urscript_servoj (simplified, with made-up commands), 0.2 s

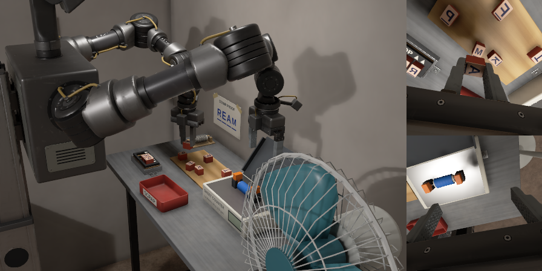R joints 120 31 -121 97 -72 23 153, 550 -271 244, 0 0 -100, 0 -100 0, 110. L joints 100 18 -112 103 -70 5 27, 505 139 116, 1 0 -100, 54 -84 1, 29. Torso joints 738. Camera -129 -1255 816, 41 82 -40, 90 -44 0
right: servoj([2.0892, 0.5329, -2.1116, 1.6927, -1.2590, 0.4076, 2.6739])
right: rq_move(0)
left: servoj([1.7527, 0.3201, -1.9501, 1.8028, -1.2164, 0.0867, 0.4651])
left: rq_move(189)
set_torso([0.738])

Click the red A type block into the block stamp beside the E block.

right: servoj([2.0889, 0.5328, -2.1116, 1.6941, -1.2586, 0.4060, 2.6753])
left: servoj([1.7768, 0.4356, -1.9792, 2.0172, -1.2033, 0.0344, 0.9323])
left: rq_move(255)
